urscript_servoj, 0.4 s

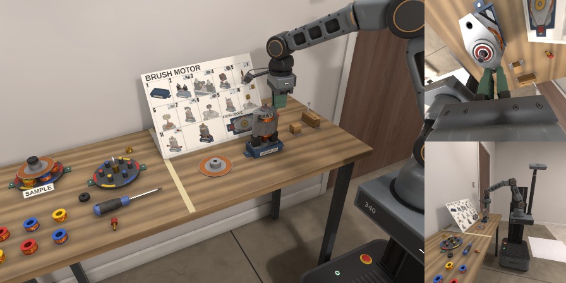R joints 65 20 97 0 64 128, 254 -409 174, 0 1 -100, -22 -97 -1, 10. Torso joints 433. Base. Camera 777 345 634, -29 -78 -56, -92 39 -6
servoj([1.1270, 0.3405, 1.6959, 0.0023, 1.1203, 2.2381])
rq_move(229)
set_torso([0.433])
set_base([0.000, 0.000, 0.0000])

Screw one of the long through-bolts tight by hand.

servoj([1.1099, 0.3311, 1.7091, -0.0013, 1.1171, 2.9169])
rq_move(255)
set_base([0.000, 0.000, 0.0003])
